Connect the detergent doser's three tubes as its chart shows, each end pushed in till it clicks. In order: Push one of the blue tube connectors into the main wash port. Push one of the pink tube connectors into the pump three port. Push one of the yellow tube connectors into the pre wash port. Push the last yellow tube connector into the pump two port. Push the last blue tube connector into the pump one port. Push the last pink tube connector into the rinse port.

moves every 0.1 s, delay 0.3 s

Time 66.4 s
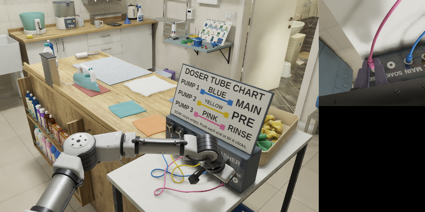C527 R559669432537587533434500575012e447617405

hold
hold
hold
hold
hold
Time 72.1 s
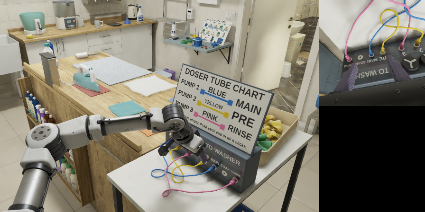C527 R528645445538586534433500574065e417608404

hold
R500500500
hold
hold
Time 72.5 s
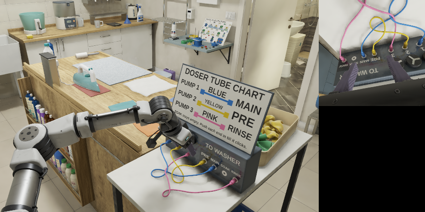C527 R523643447538586534433500574065e414608403

hold
hold
hold
hold
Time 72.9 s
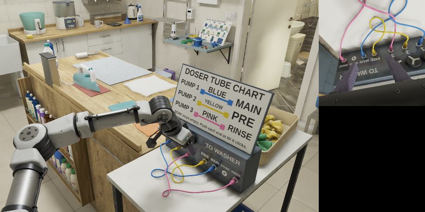C527 R523643447538586534433500574065e414608403

hold
hold
hold
hold
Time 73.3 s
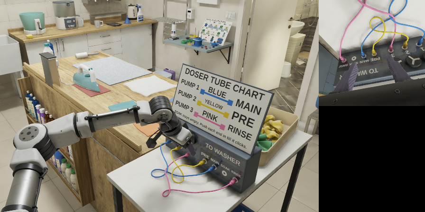C527 R523643447538586534433500574065e414608403

done
